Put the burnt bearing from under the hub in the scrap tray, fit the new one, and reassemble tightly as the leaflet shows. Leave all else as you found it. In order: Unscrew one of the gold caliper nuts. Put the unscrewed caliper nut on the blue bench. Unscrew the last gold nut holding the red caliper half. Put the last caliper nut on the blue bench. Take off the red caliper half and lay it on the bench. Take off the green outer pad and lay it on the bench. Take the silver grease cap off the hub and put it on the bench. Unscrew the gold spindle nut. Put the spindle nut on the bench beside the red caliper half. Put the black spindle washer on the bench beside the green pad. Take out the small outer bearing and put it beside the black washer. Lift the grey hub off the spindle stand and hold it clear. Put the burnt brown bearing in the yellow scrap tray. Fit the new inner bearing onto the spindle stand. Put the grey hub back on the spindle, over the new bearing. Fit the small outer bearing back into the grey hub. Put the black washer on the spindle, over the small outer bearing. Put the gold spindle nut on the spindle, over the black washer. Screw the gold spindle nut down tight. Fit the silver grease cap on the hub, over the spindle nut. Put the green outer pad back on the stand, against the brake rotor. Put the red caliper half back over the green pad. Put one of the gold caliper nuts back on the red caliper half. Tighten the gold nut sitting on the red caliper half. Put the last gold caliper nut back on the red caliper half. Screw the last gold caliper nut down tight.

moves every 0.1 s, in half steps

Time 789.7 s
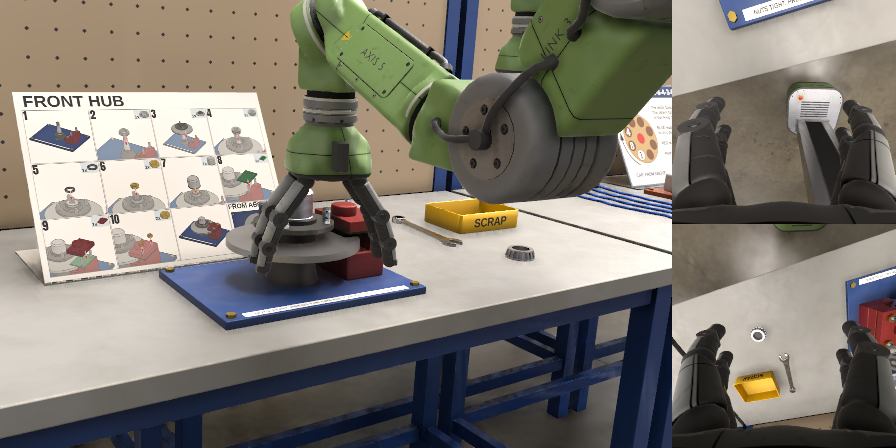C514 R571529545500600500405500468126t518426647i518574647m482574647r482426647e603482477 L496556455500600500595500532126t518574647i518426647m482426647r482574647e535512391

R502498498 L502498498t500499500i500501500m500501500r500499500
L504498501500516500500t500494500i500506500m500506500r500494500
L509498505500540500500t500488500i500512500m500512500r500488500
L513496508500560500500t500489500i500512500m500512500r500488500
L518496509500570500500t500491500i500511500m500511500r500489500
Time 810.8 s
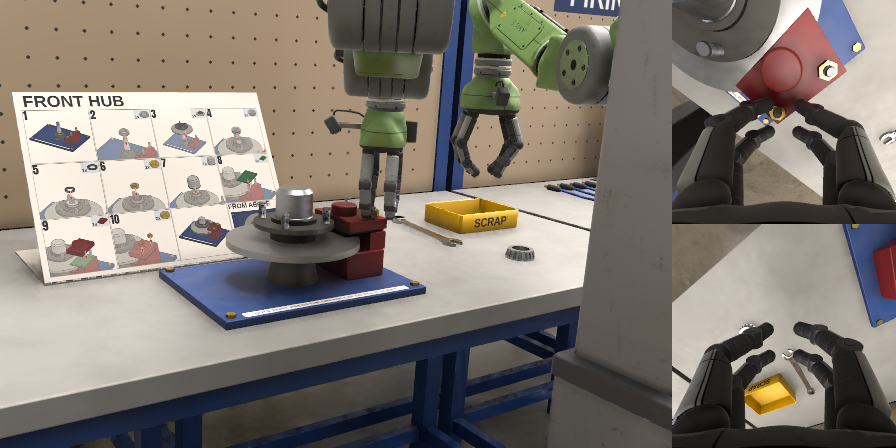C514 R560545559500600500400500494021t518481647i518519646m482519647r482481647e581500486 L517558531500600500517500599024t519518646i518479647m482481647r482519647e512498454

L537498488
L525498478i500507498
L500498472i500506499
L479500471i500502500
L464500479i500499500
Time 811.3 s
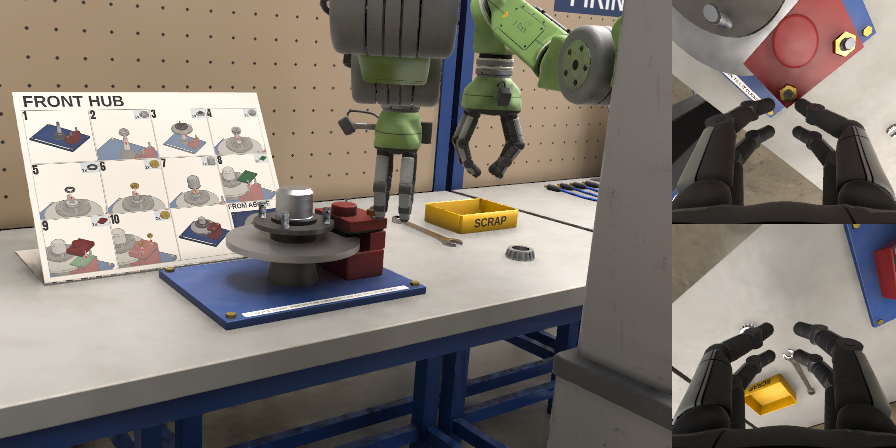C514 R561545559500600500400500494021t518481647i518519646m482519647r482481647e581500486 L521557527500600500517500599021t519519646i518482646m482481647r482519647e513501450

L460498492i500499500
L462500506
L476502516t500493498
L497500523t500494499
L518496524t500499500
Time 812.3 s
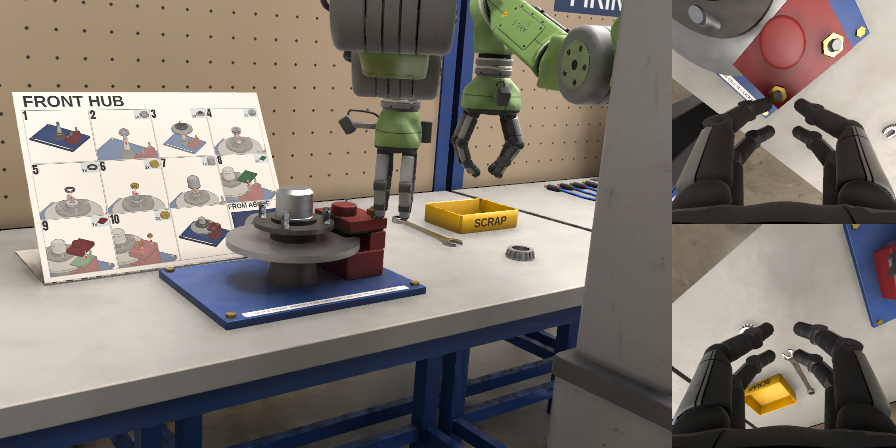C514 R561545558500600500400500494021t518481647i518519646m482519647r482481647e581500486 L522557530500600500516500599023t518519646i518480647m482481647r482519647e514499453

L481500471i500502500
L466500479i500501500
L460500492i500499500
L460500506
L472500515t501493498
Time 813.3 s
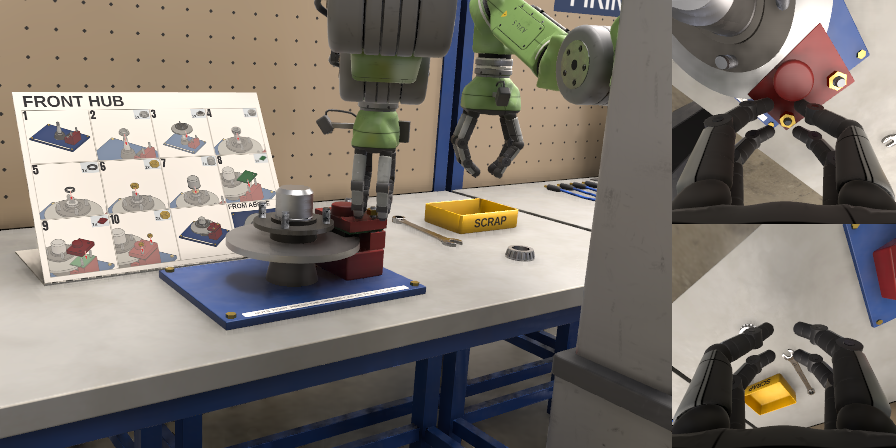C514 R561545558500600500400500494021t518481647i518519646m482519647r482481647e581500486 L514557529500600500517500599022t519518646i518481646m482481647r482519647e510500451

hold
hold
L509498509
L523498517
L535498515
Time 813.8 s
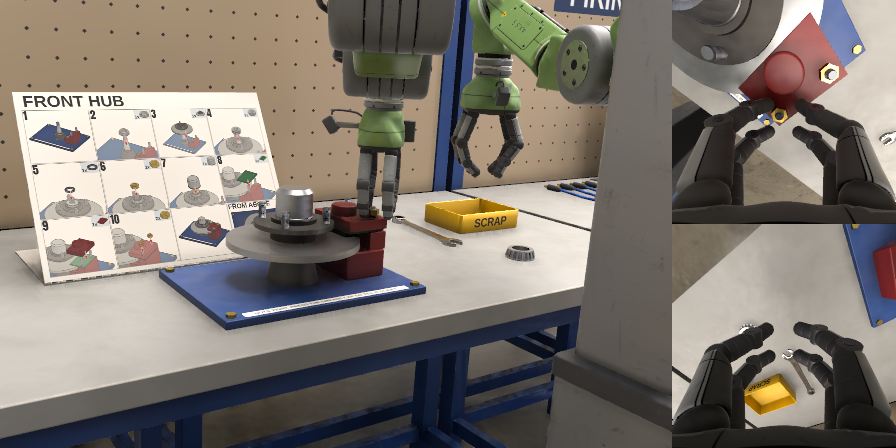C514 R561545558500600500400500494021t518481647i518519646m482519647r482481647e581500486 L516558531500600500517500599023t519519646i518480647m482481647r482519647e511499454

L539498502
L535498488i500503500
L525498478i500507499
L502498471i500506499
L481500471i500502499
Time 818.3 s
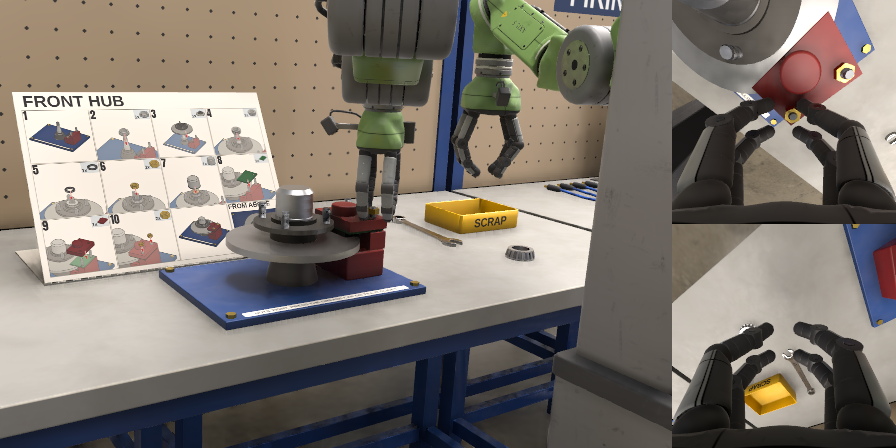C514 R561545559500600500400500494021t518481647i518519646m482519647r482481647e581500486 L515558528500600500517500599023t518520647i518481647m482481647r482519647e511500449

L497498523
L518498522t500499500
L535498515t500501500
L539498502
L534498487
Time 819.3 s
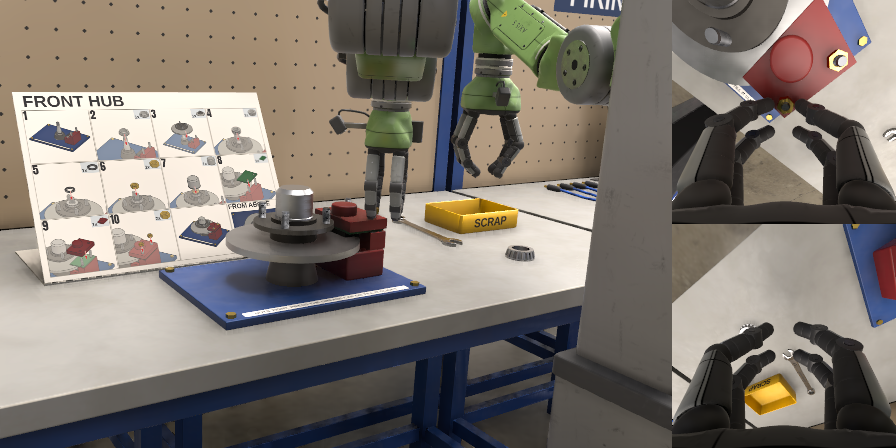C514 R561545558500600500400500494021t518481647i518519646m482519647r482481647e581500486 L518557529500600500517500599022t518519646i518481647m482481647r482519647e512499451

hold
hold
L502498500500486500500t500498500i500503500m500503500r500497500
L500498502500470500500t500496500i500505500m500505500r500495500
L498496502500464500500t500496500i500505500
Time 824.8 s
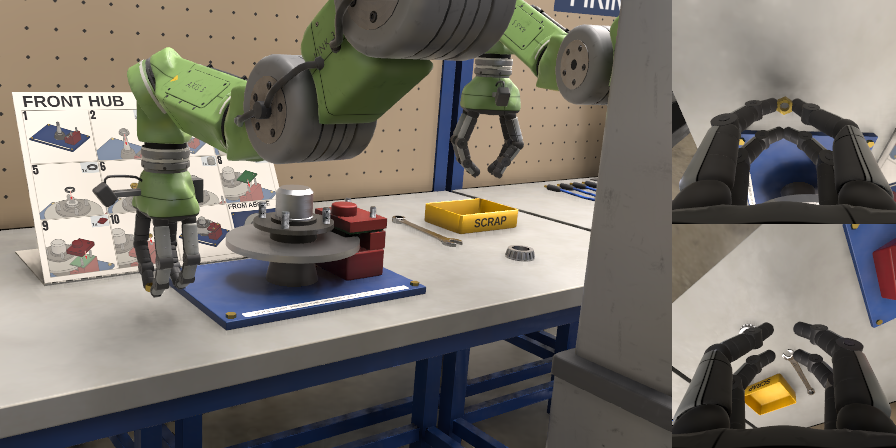C514 R561545558500600500400500494021t518481647i518519646m482519647r482481647e581500486 L445575483500600500445500583012t518514646i518486646m482494644r482506644e492512421

L502520498
L502530498
L502534498
L502528498
L500518498500500500500
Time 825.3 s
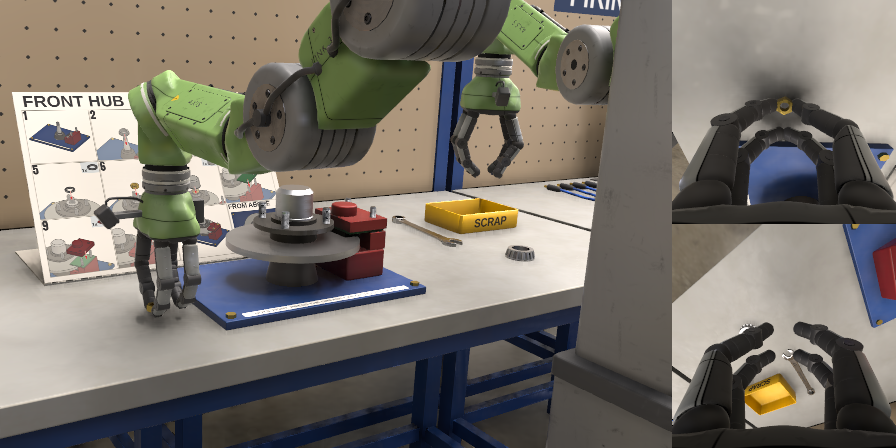C514 R561545558500600500400500494021t518481647i518519646m482519647r482481647e581500486 L445583483500600500445500583012t518514646i518486646m482494644r482506644e492514422

hold
hold
hold
R487500494500502500500 L502500500t500490495i500515494m500508496r500492496
R468502489500504500500 Lt500497499i500505499m500503499r500497499
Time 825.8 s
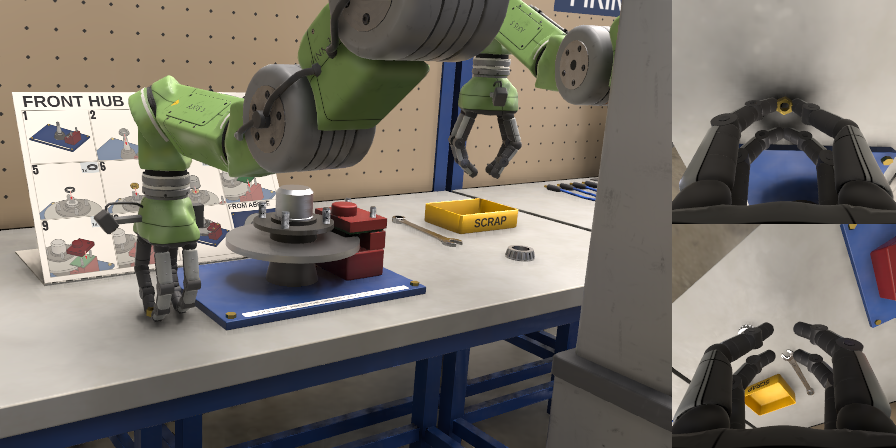C514 R559545558500600500400500495021t518481647i518519646m482519647r482481647e581500486 L445584483500600500445500583012t518514646i518486646m482494644r482506644e492514422

R443502483500506500500 Lt500501500i500499500m500499500r500501500
R420500478502510502500 Lt500501500m500499500r500501500
R405502473502512502500 Lt500501500i500498500m500498500r500502500
R396504468500512502500 Lt500502500i500497500m500498500r500502500
R394502468500512500500 Lt500504500i500495500m500496500r500504500
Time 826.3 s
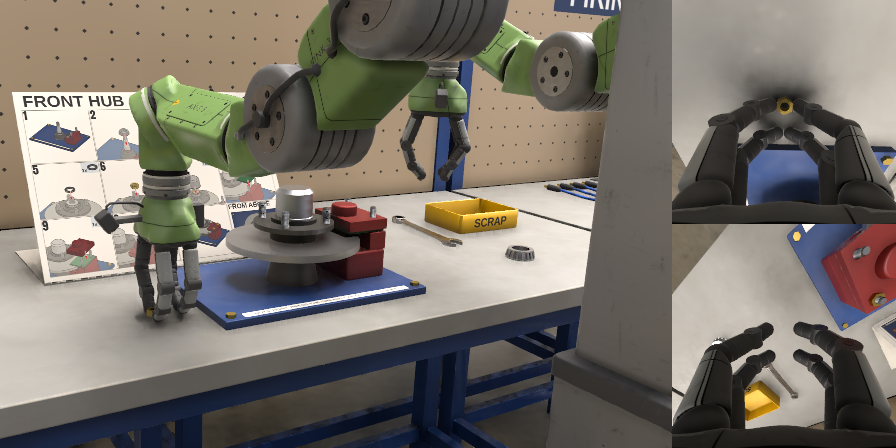C514 R535546551501600500400501505021t518481647i518519646m482519647r482481647e574502486 L445584483500600500445500583017t518517646i518484646m482492644r482508644e492514422

R394502470500512502500 L500498498t500504500m500497500r500503500
R398502471500512502500 L500488498t500504500i500496500
R407502472500510502500 L499474496t500501500i500498500m500497500r500503500
R421500476500510502500 L491456491t500499500i500500501m500494501r500506501
R436500480500508502500 L481444485i500501500m500493502r500507502
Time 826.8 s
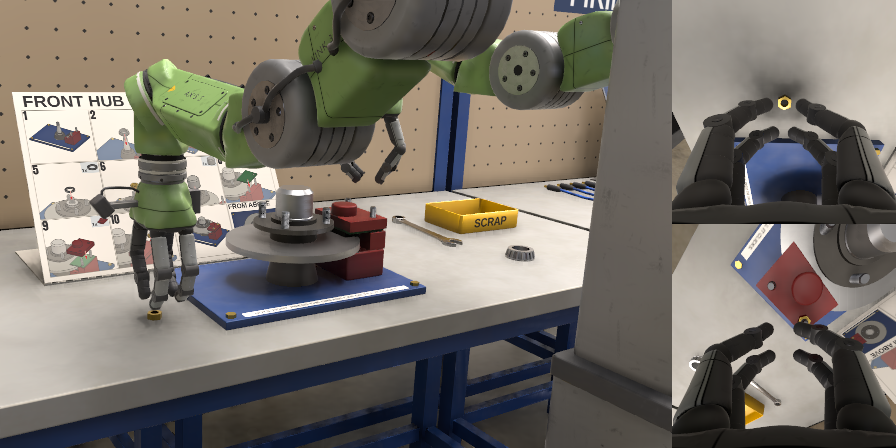C514 R511547545501600500401501515021t518481647i518519646m482519647r482481647e562502488 L444577482500600500445500583025t518520646i518480647m482486644r482514644e492513421

R457500484 L473432480i500501500
R474500490500502502500 L468430477m500496502r500504502
R491498495500502502500 L470438476
R500498500 L475450482
L484466488
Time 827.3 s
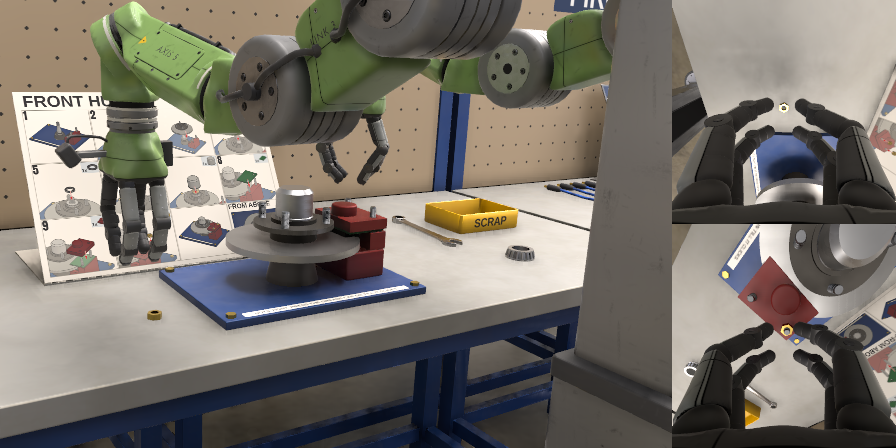C514 R505547543501600500401500517021t518481647i518519646m482519647r482481647e558502489 L436562477500600500445500583023t518519646i518481647m482481647r482519647e489508421

L491478491
L497488494
hold
R502498498
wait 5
R504498499 L502498500
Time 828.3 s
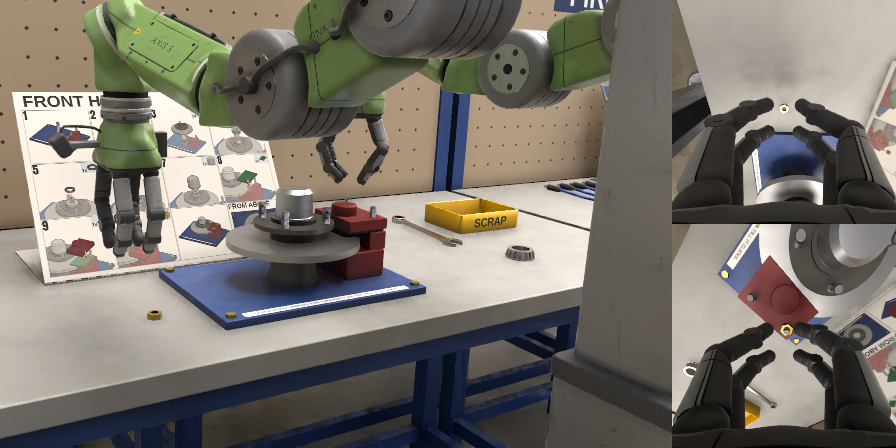C514 R505547543500600500401500517021t518481647i518519646m482519647r482481647e558502489 L435560476500600500445500583023t518519646i518481647m482481647r482519647e489506421

hold
hold
hold
R502512502
R503524504
R502536502
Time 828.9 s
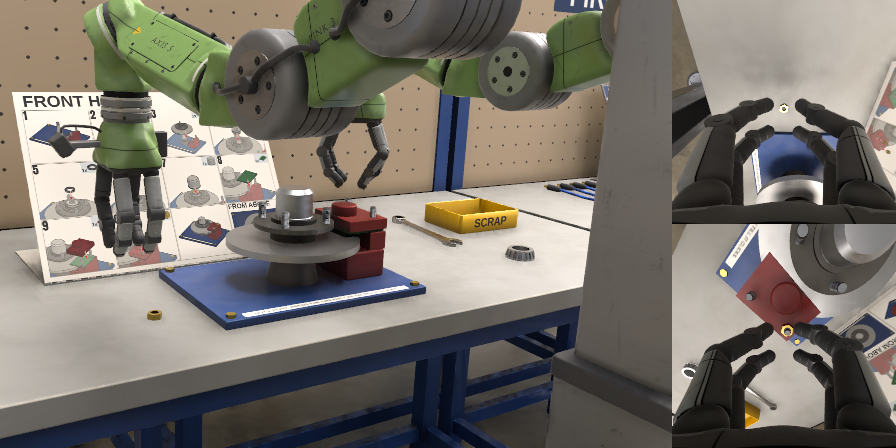C514 R506550544500600500401500517021t518481647i518519646m482519647r482481647e558503489 L435560476500600500445500583023t518519646i518481647m482481647r482519647e489506421

R502540500
R502534498
R502520498500500502500
R502508500
hold
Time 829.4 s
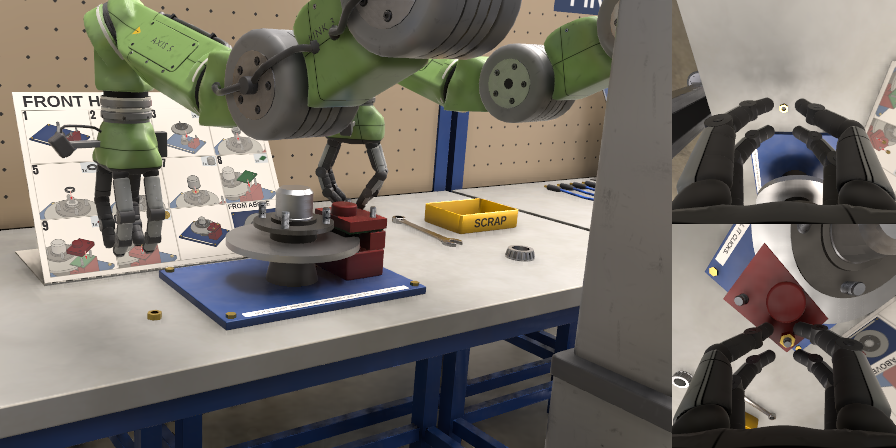C514 R506557544500600500401500517021t518481647i518519646m482519647r482481647e559506489 L435560476500600500445500583023t518519646i518481647m482481647r482519647e489506421

hold
R504500497
R500500500
R491498509
R483498521
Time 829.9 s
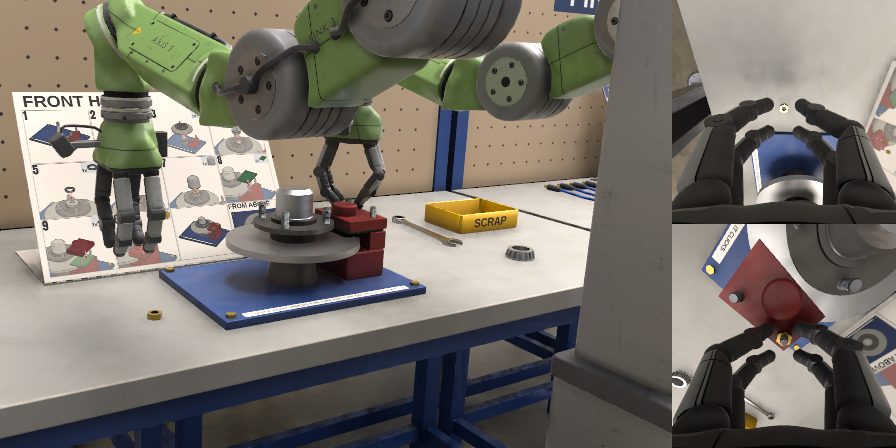C514 R504557545500600500401500517021t518481647i518519646m482519647r482481647e558506490 L435560476500600500445500583023t518519646i518481647m482481647r482519647e489506421

R487498530 L502498500
R495498535
R509498533e497482521 Le498502502
R522500521t499505499
R528502500
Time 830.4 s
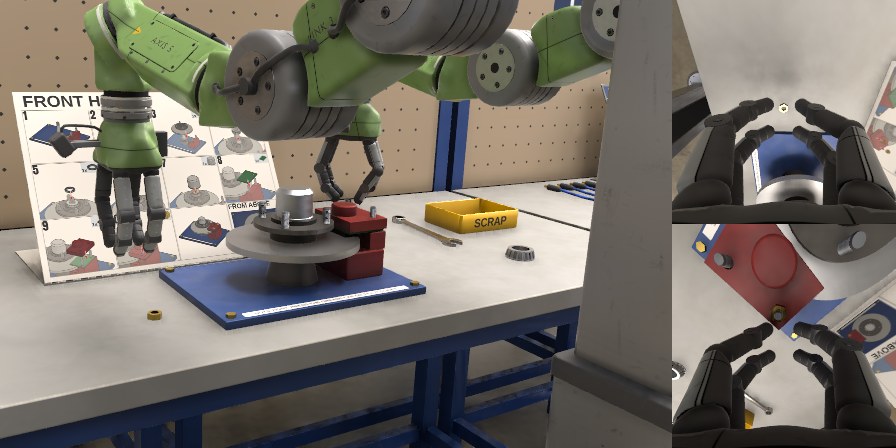C514 R505557553500600500401500517021t518481647i518519646m482519647r482481647e556502495 L435560476500600500445500583023t518519646i518481647m482481647r482519647e488507421

R529500479t500501500
R519496465t500499500
R508498458
R492502463
R482506475i500496500
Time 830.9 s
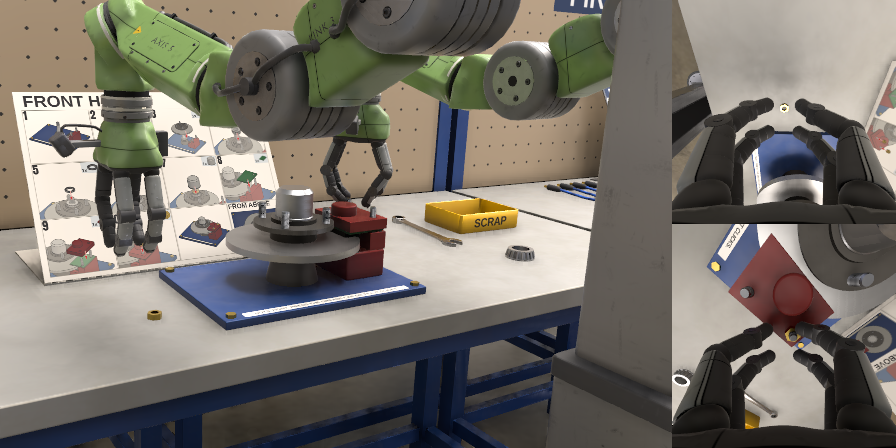C514 R507557545499600500401499517023t518481647i518520647m482519647r482481647e560506489 L435560476500600500445500583023t518519646i518481647m482481647r482519647e489507421

R475504498
R475500518i500499500
R485498533
R498496539
R513496534t500504499i500501500
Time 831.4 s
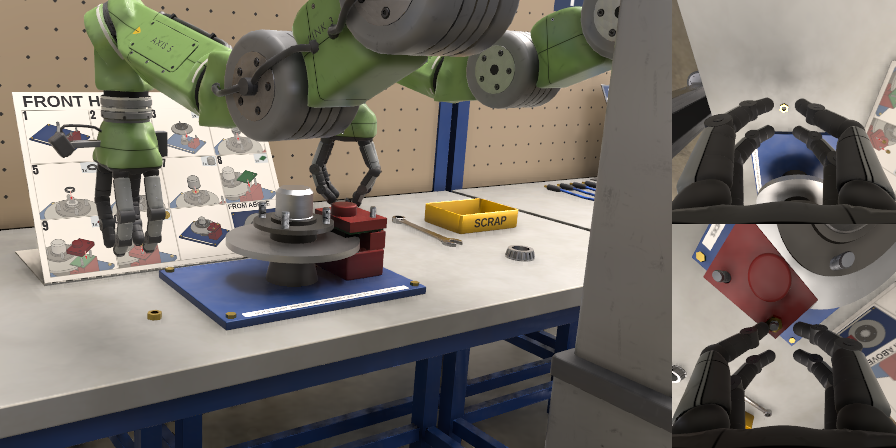C514 R503557551500600500401500517025t518477647i518518647m482519647r482481647e555503494 L435560476500600500445500583023t518519646i518481647m482481647r482519647e489507421

R522500521t500506499
R528500500
R527498480t500501500
R519498465t500499500
R508498458
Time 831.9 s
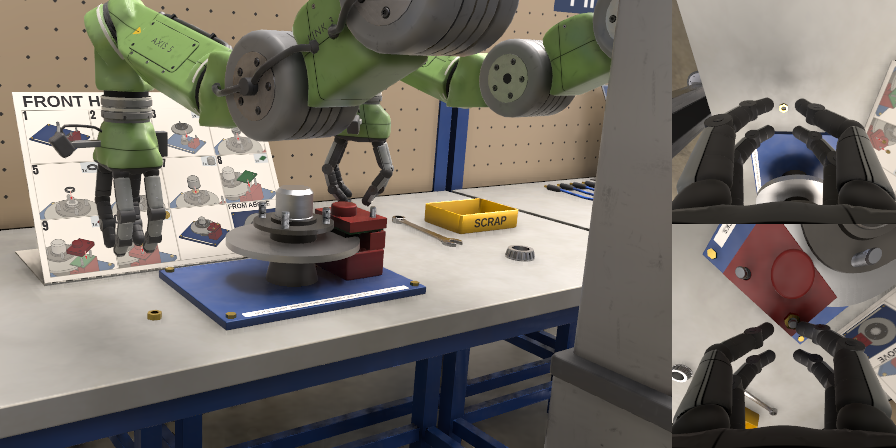C514 R508556548499600501401499517024t519481647i518522647m482519647r482481647e559505491 L435560476500600500445500583023t518519646i518481647m482481647r482519647e489507421

R494502462
R482506475i500496500
R474502500
R475500518i500499500
R485498533
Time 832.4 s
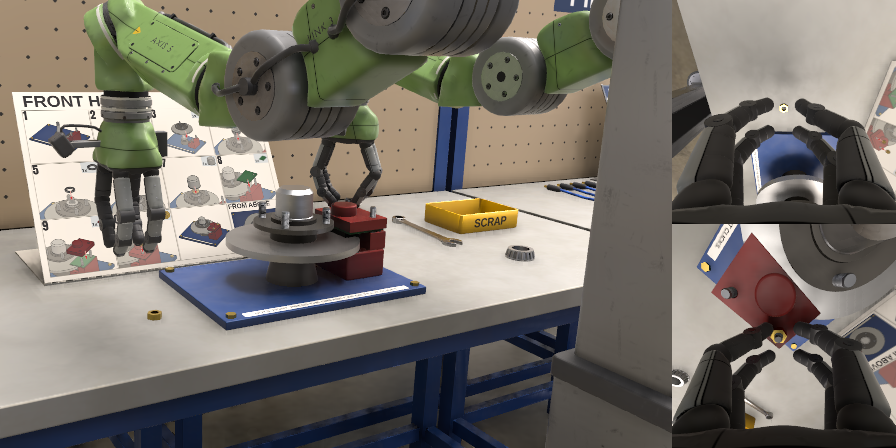C514 R503557547500600500401500517023t519480647i518519647m482519647r482481647e557505491 L435560476500600500445500583023t518519646i518481647m482481647r482519647e488507421

R498498537
R513496532t499504499
R522498521t499507499
R528500500
R527498480t500501500
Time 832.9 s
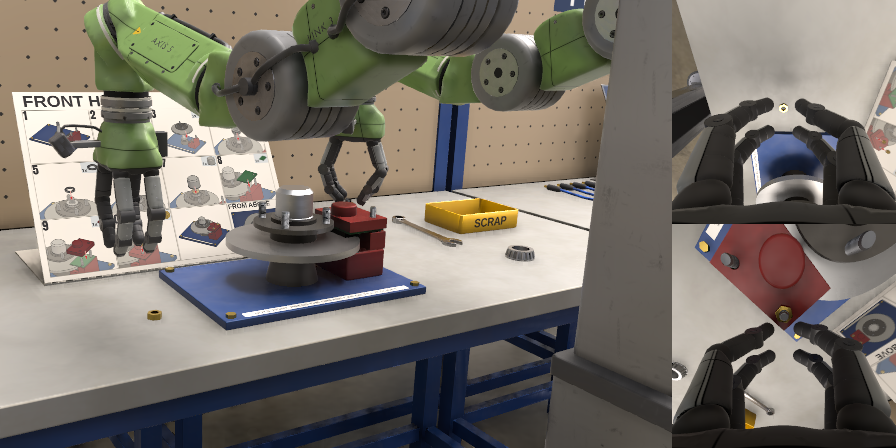C514 R507557552500600500401500517021t518482647i518519647m482519647r482481647e557503494 L435560477500600500445500583023t518519646i518481647m482481647r482519647e489507421

R519498465t500499500
R508498458
R494502462
R484506474i500496499
R474502500
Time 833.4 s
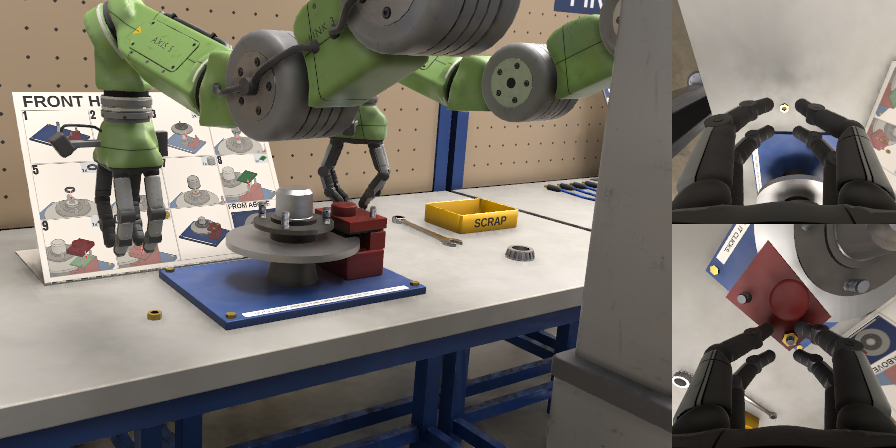C514 R506557544500600500401500517022t518481647i518519647m482519647r482481647e559506489 L435560476500600500445500583023t518519646i518481647m482481647r482519647e489507421

R475500518i500499500
R485498533
R498498537
R511496533
R522496521t500506498
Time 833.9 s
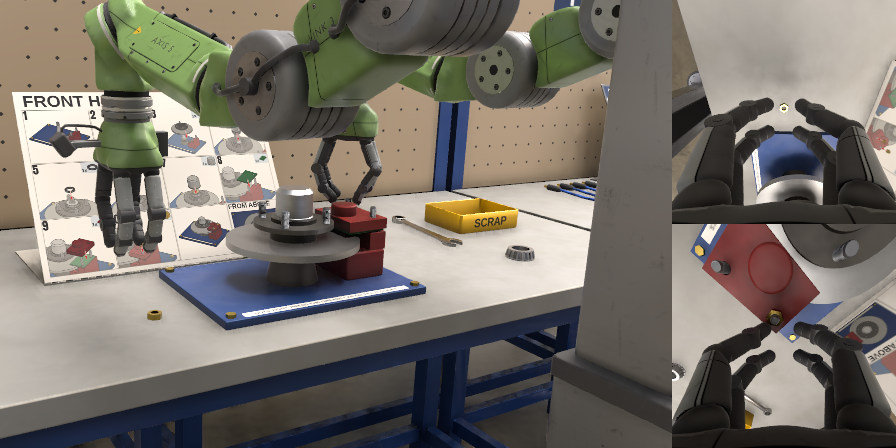C514 R504557552500600500401500517023t518480647i518519647m482519647r482481647e555503495 L435560476500600500445500583023t518519646i518481647m482481647r482519647e489507421

R528500500t500504499
R527500480t500501500
R519498465
R508498458t500499500
R494502460
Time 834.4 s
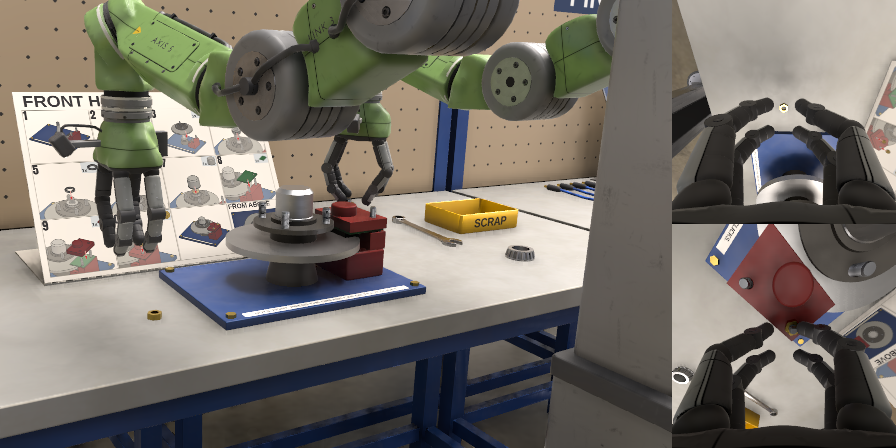C514 R508556546499600500401499517024t518481647i518522647m482519647r482481647e560506490 L435560476500600500445500583023t518519646i518481647m482481647r482519647e489507421

R484506474i500496499
R476502500
R475500520i500499500
R485500533
R496498537
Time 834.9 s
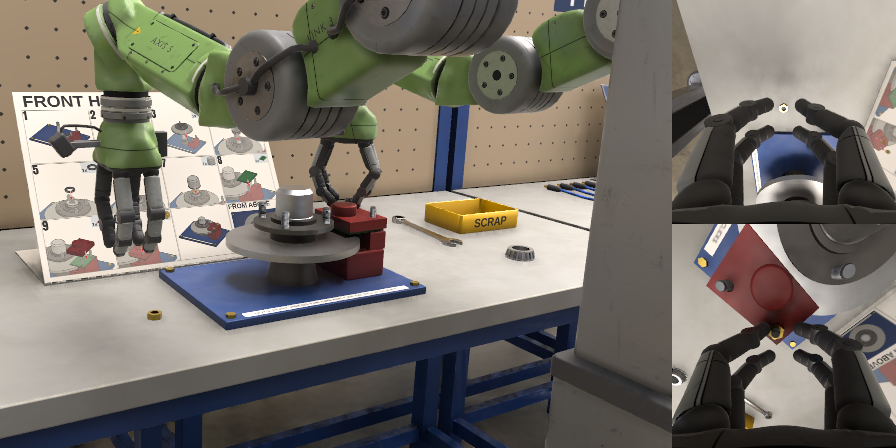C514 R503558549500600499401501517026t519476648i518519647m482519647r482481647e556504492 L435560476500600500445500583023t518519646i518481647m482481647r482519647e488507421

R511496533
R522496521t499506499
R528498500t500504499
R527498482t500501500i500501500
R519498481
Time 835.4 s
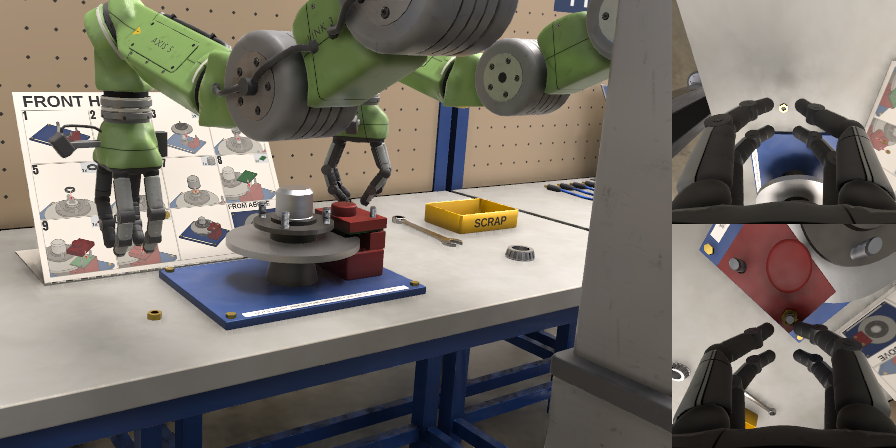C514 R508557551500600500401500517022t518482646i518519647m482519647r482481647e558505493 L435560476500600500445500583023t518519646i518481647m482481647r482519647e489507421

hold
Ri500498499
hold
R501500496i500497499
R503500479i500497499
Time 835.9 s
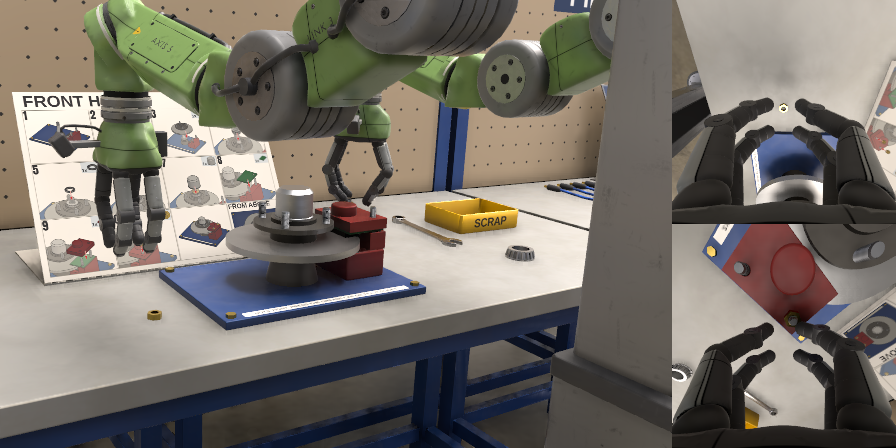C514 R508557550500600500401500517023t518481647i518521647m482519647r482481647e559505492 L435560476500600500445500583023t518519646i518481647m482481647r482519647e489507421

R500500464i500497499
R492502461i500495499
R486504474
R478500499
R475498520i500500501
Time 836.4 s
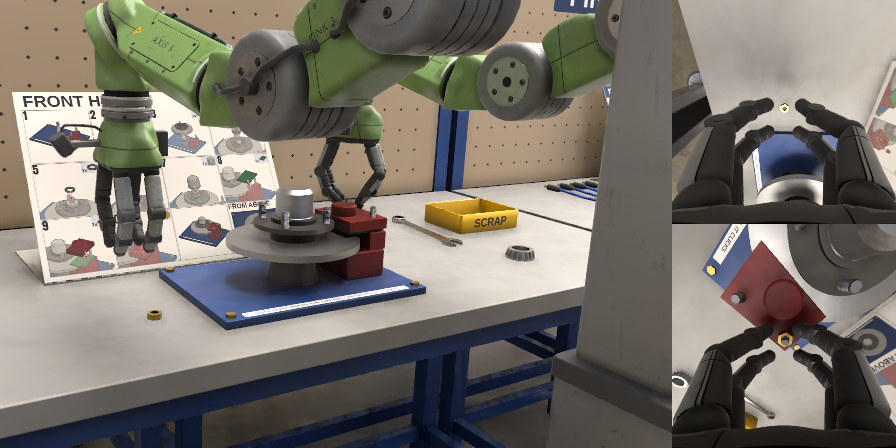C514 R504557545500600500401500517020t518481647i518517646m482519647r482481647e558506490 L435560476500600500445500583023t518519646i518481647m482481647r482519647e489507421

R483500533i500502501
R496500537
R511498533
R522498521t499507498
R528498500
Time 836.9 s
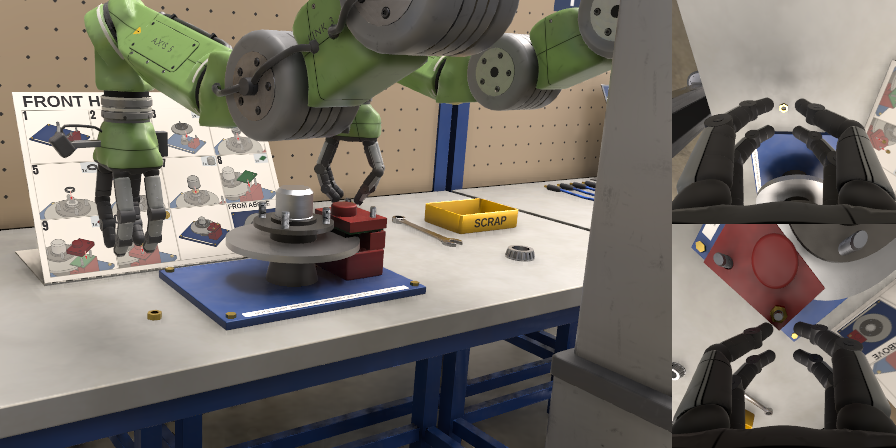C514 R505557553500600500401500517021t518482646i518519647m482519647r482481647e556503495 L435560476500600500445500583023t518519646i518481647m482481647r482519647e489507421

R527498480t500501500
R521498464t500499500
R508498458
R492502461
R484504474i500494499
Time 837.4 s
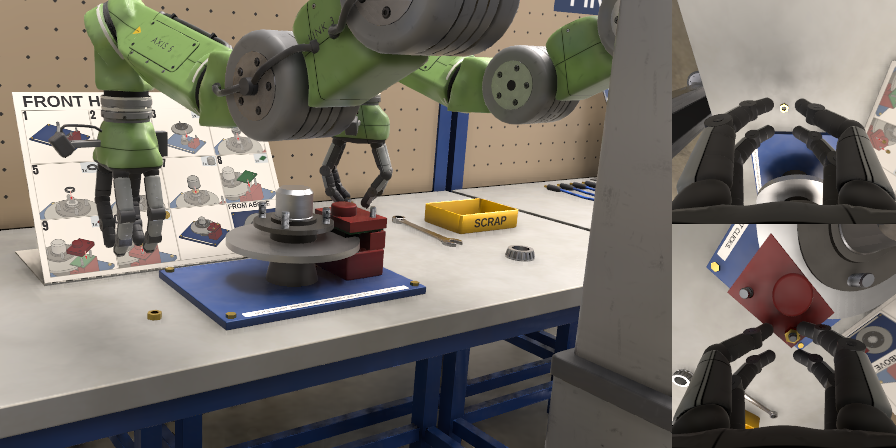C514 R507557545500600500401500517024t518481646i518521647m482519647r482481647e560507489 L435560476500600500445500583023t518519646i518481647m482481647r482519647e489507421

R476500500i500494499
R475500518i500498499
R485500533
R498498537i500501500
R512496535
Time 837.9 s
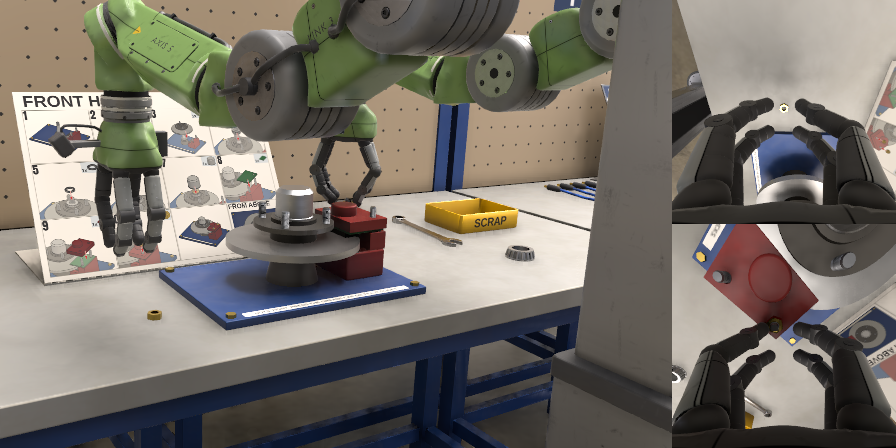C514 R503557551500600500401500517025t518477647i518518646m482519647r482481647e555504494 L435560476500600500445500583023t518519646i518481647m482481647r482519647e488507421

R522498521t500506499
R528500500
R527498480t500501500
R519498465
R508498458t500499500
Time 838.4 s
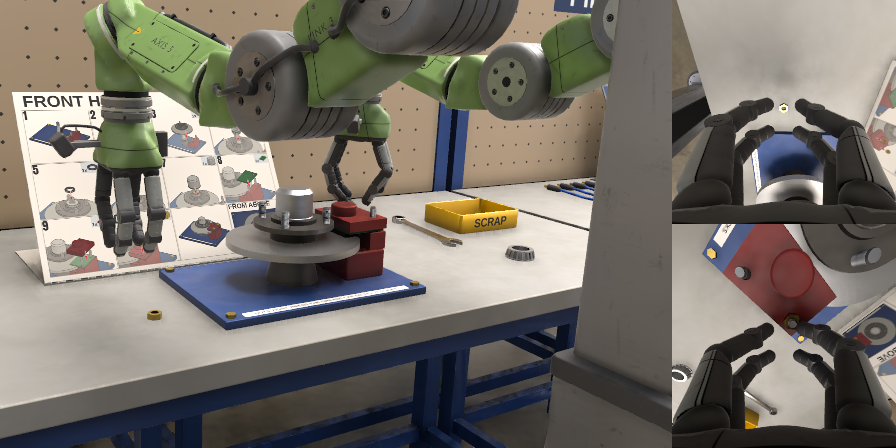C514 R508556548499600501401499517026t518482646i518523647m482519647r482481647e559506491 L435560476500600500445500583023t518519646i518481647m482481647r482519647e489507421

R494502460
R484504474i500494499
R476502500i500495499
R475500518i500498500
R485498533
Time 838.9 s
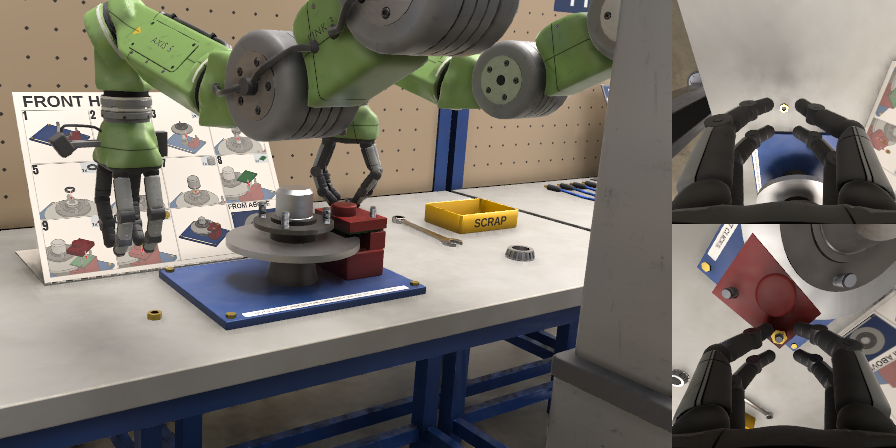C514 R503557547500600500401500517022t518480647i518518647m482519647r482481647e557506491 L435560476500600500445500583023t518519646i518481647m482481647r482519647e488507421

R498498537i500501500
R512496535
R522498521t499506499
R528498500
R527498480t500501500
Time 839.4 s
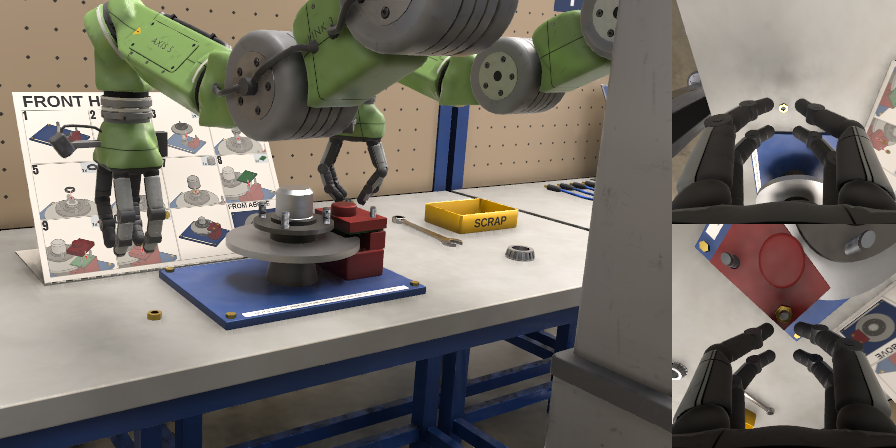C514 R507557552500600500401500517021t518482646i518519646m482519647r482481647e557504494 L435560476500600500445500583023t518519646i518481647m482481647r482519647e489507421

R519498465
R508498458
R492502461i500496499
R482504475i500493499
R475500498i500493499
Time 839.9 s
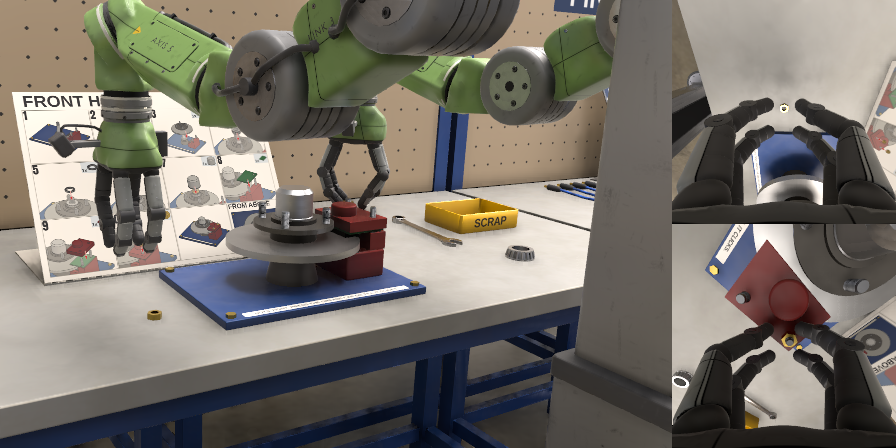C514 R505557544500600500401500517022t518481647i518519647m482519647r482481647e559507489 L435560476500600500445500583023t518519646i518481647m482481647r482519647e489507421

R476498518i500498500
R485500533
R498498539i500501500
R512496535i500501500
R522498521t499506498i500501500
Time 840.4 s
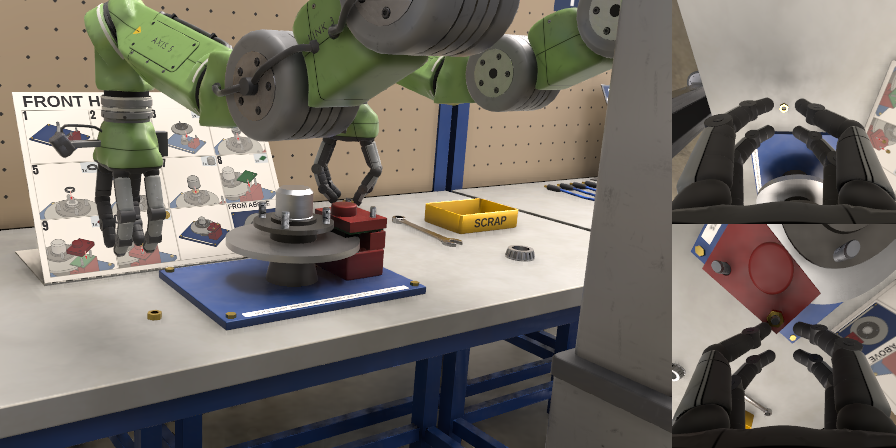C514 R504557552500600500401500517022t518480647i518518646m482519647r482481647e555504495 L435560476500600500445500583023t518519646i518481647m482481647r482519647e489507421

R528498500t500504499
R527498480t500501500
R519498465
R508498458t500499500
R492502461
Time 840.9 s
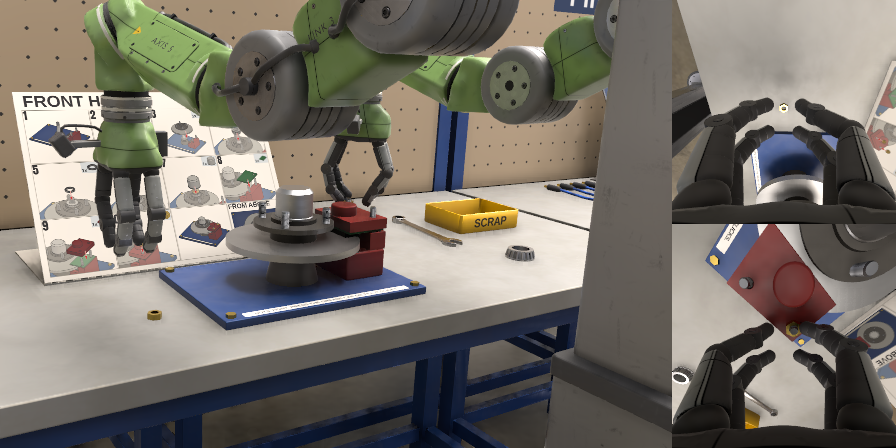C514 R508557546499600500401499517028t518481646i518525648m482519647r482481647e560507490 L435560476500600500445500583023t518519646i518481647m482481647r482519647e489507421

R483504472i500492498
R488500488i500493498
Ri500498500
hold
Ri500501501
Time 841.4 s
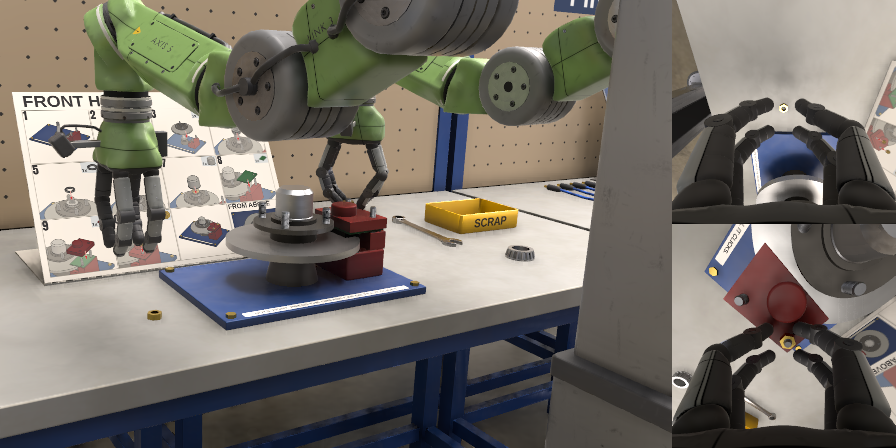C514 R506557544500600500401500517021t518481646i518518647m482519647r482481647e559507489 L435560476500600500445500583023t518519646i518481647m482481647r482519647e488507421

Ri500501500
R502498498
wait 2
R489498510
R481498521
R485498533
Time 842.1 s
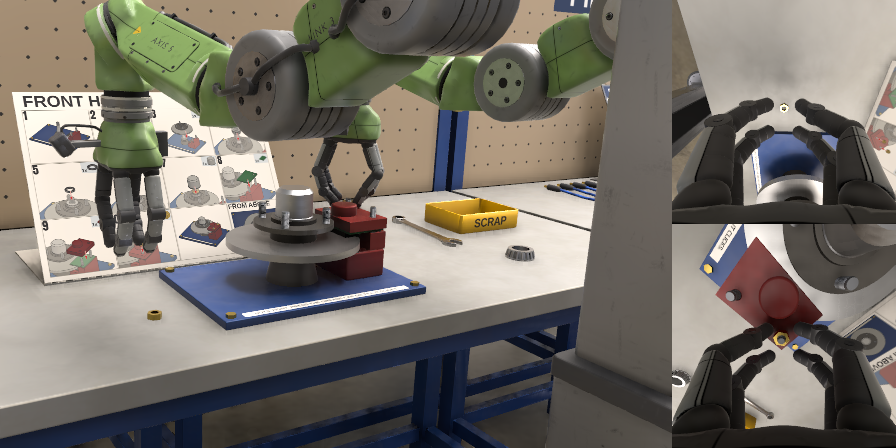C514 R503557546500600500401500517022t518481646i518519646m482519647r482481647e556506491 L435560476500600500445500583023t518519646i518481647m482481647r482519647e489507421

R498500539
R512496535
R522498521t500506499
R528500500t500504499
R527498480t500501500
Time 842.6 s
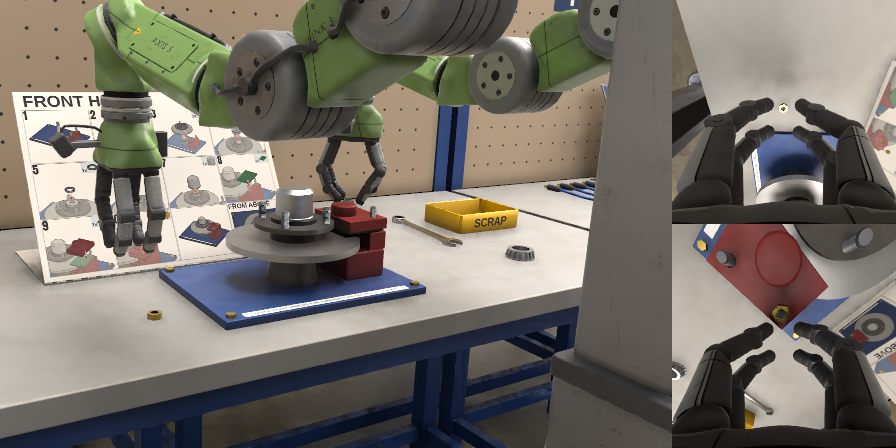C514 R506557552500600500401500517021t519482646i518519646m482519647r482481647e557505494 L435560477500600500445500583023t518519646i518481647m482481647r482519647e488507421

R519496465
R507498456t500499500
R492502461
R482502475i500492498
R475500498i500493499
